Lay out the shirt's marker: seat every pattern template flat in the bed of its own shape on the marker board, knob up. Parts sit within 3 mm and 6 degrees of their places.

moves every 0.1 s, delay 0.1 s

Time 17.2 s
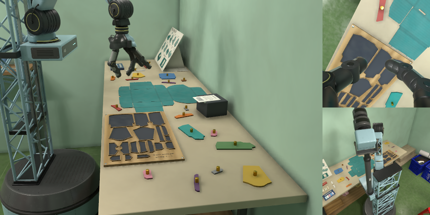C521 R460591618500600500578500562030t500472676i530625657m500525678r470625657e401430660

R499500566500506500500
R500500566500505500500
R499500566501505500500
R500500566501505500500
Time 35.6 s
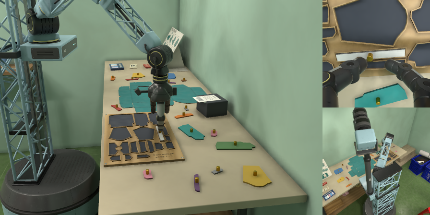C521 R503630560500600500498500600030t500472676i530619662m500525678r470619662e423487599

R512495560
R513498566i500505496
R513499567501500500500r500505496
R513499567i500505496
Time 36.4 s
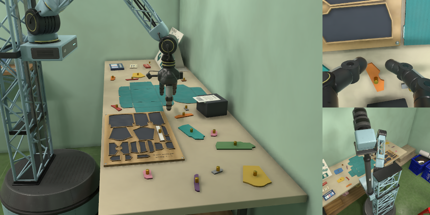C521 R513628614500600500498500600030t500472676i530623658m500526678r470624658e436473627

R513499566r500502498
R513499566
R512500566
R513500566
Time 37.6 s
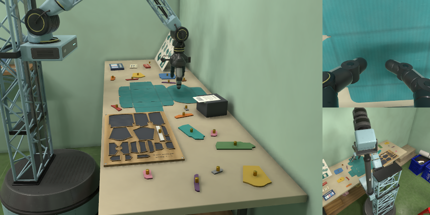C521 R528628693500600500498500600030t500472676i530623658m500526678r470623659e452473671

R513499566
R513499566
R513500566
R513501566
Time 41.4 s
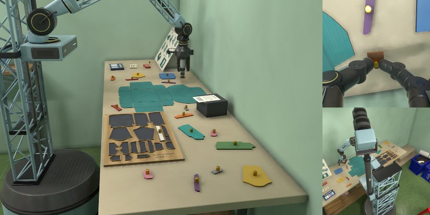C521 R536629746501600500514500599007t500484675i530601674m500514678r470608670e457484705

R480498437500522501500r500501499
R480500438500522501500
R480499438500522501500
R481499437500522501500r500497502
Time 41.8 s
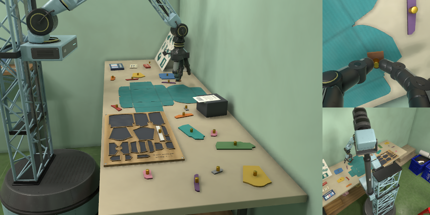C521 R528627721501600500544499590007t500484675i530600675m500514678r470607671e453474694

R481500437500522500500
R480500438499522501500
R480500438499521501500
R481499438500521501500r500501499
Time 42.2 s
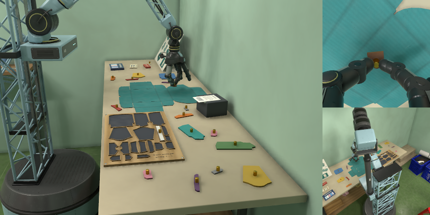C521 R519627692500600500573500569007t500484675i530600675m500514678r470604673e448466681

R480500437500522500500
R480500438500522500500
R481500439499522500500r500498501
R481499438499522501500r500496502
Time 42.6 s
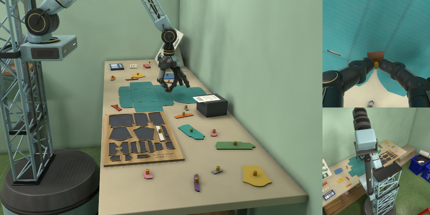C521 R511627666500600500590500543007t500484675i530600675m500514678r470605672e445463669

R481500438500522501500
R480500438500522500500
R480500437500521500500r500497502
R480499438500521500500
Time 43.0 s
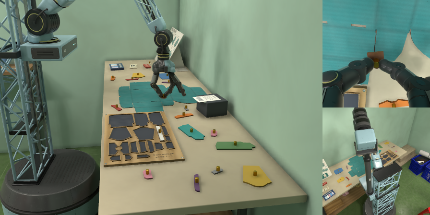C521 R504627640500600500599500513007t500484675i530600675m500514678r470601674e441462657

R481500438500522500500
R481500437499522500500r500500499
R480500438499522500500
R480500438499522500500r500500499
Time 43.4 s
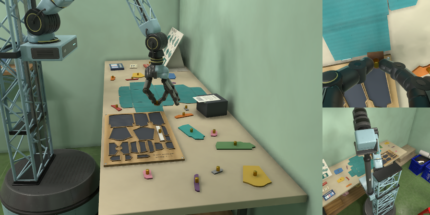C521 R497627618500600500599500486007t500484675i530600675m500514678r470599675e439463648

R480500438500522500500r500496502
R481500437500522500500
R480500438500522500500e495510475
R480500438499521500500
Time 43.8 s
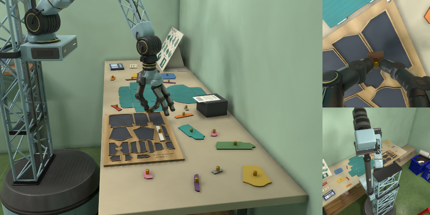C521 R489627589500600500588500452007t500484675i530600675m500514678r470596676e436467634

R481499439499521500500
R480499438499522500500
R480500437499522499500
R481500438500522499500
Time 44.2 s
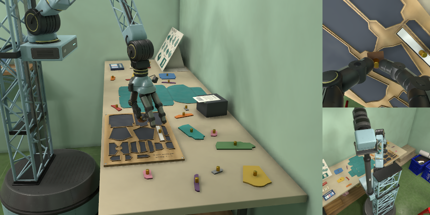C521 R482627567499600500571500430007t500484675i530600675m500514678r470595676e434471626

R480500438500522500500
R480500438499522500500
R480500438499522500500
R480500438499522499500
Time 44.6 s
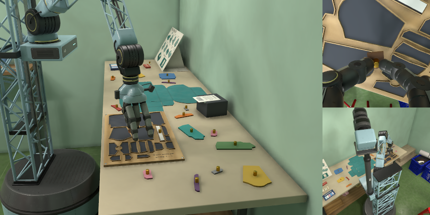C521 R473627538500600500542500409007t500484675i530600675m500514678r470595677e432482612

R481501439499521499500
R482503444499519500500
R485504451499517500500
R489505463499513499500
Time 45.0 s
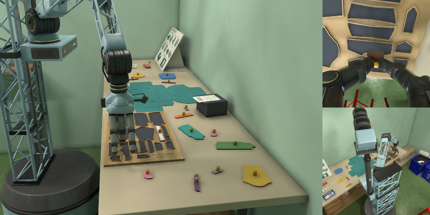C521 R466628516500600500518500402007t500484675i530600675m500514678r470595677e429491602

R492505474499509499500
R495504485499505500500
R498503492499503500500
hold
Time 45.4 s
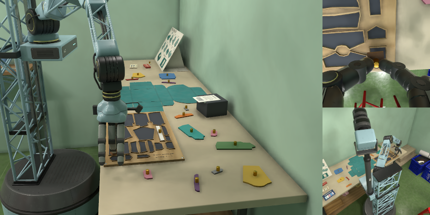C521 R463630504500600500503500400007t500484675i530600675m500514678r470595677e427500596

R499500500
hold
hold
R501504501500501500500
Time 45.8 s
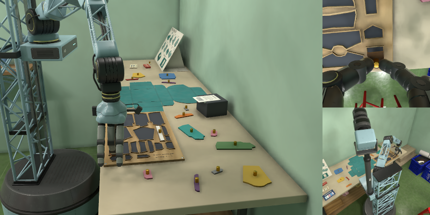C521 R462630504500600500502500400007t500484675i530600675m500514678r470595677e427500596

R502508501
R501510501500501500500
R501508500
R500506500
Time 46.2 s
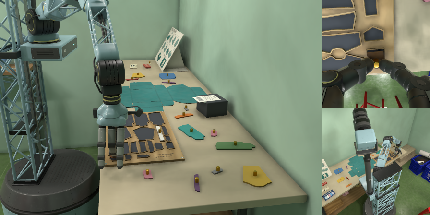C521 R463633504500600500501500400007t500484675i530600675m500514678r470595677e428502595

R500504500
R499503500
R499502501
hold
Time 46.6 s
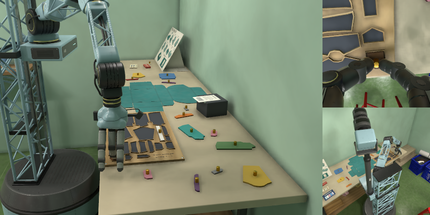C521 R463635504500600500501500400007t500484675i530600675m500514678r470595677e428503595

hold
R500500500
hold
Rt500506497m500490496
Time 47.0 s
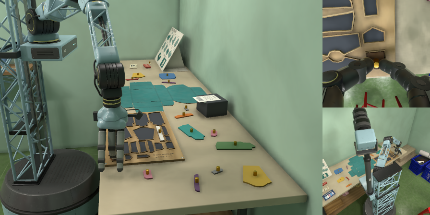C521 R463635504500600500501500400007t500484675i530600675m500514678r470595677e428503595

Rt500502499m500496499
R500499500t500499500m500501500
hold
Rt500499500m500501500
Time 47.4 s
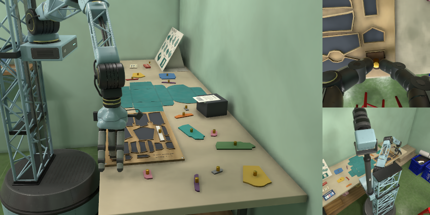C521 R463635504500600500501500400009t500483676i530600675m500515678r470595677e428503595

R500499500t500499500m500501500
R500498500t500497500m500503500
R500496500t500493500i500508495m500507500r500510495
R501494501t500491500i500514491m500509500r500517491
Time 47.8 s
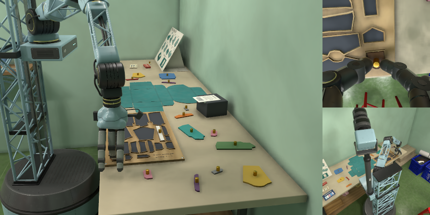C521 R463635504500600500501500400013t500481676i530600675m500517678r470595676e428503595

R504491503i500518487m500507500r500521487
R508489507i500514490r500518487
R518488514i500512491r500513490
R528488522r500508493
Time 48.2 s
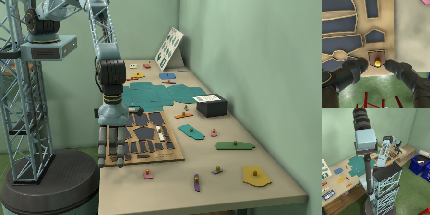C521 R464632505500600500501500400028t500474676i530617663m500525678r470615665e428501596

R540492531t500499500i500504496r500505496
R548495537
R552498540500499500500
R552499540e526503529
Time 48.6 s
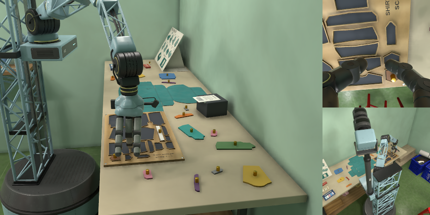C521 R482628519500600499501499400030t500472676i530623658m500525678r470625657e438498608

R551500540
R551500540
R551500540501499500500
R551500540
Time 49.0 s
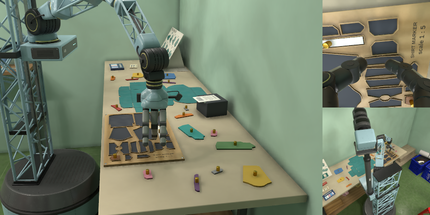C521 R500628533500600499501499400030t500472676i530624657m500525678r470625657e445499616

R551501540500499500500
R550501540
R546503537
R541505531
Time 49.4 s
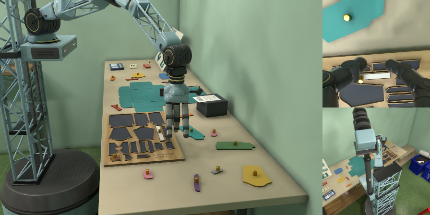C521 R523628552499600500502500400030t500472676i530624657m500525678r470625657e455506628

R531506524
R521506517
R512504510500499499500
R506504504
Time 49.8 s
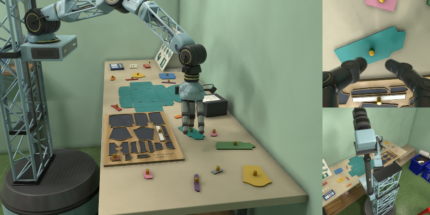C521 R535631561499600500503500400030t500472676i530624657m500525678r470625657e458512632

hold
hold
R500499500
hold
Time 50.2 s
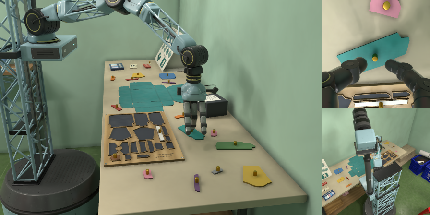C521 R536632562500600500503500400030t500472676i530624657m500525678r470625657e458512632

R500501501t500501500m500498500
R499506502t500505500m500495500
R499511502
R499513502t500505500m500495500
R500511501t500505500m500495500
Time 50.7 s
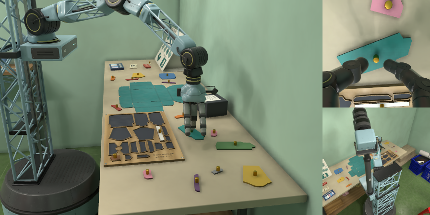C521 R536634562500600500503500400023t500475676i530624657m500522678r470625657e459513632

R500508500t500505500m500495500
R500505500t500505500m500495500
Rt500504500m500495500
Rt500504500m500495500
